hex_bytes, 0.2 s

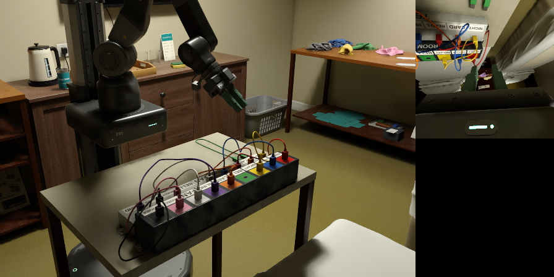R 100 368 1164, 65 70 -27, 49 -12 86, 28. Base. Camera 566, 0 38 93, 100 0 0

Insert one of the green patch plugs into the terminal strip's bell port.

9F58278D39DF664930BF7800800800
